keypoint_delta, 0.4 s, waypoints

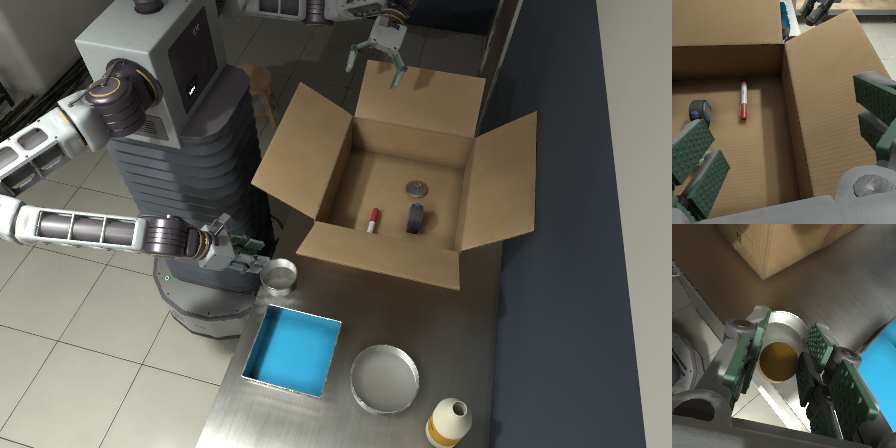R -182 962 615, 66 70 27, 38 0 -93, 35. L 97 774 1037, -34 59 -73, -94 -30 19, 112. Camera 1997, 1 80 59, 100 -1 0

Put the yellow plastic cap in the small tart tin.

R479522493510499483498498499 L500500500500500500500500500
